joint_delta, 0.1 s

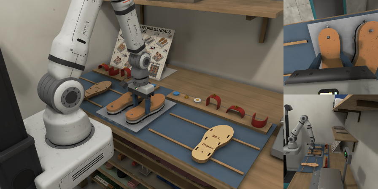R joints 7 24 139 0 17 -1, 398 -41 818, 0 0 -100, 10 100 0, 59. Torso joints 465. Base. Camera -320 -633 1390, 68 56 -48, 62 -78 -3

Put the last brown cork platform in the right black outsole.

R500509500500490500490
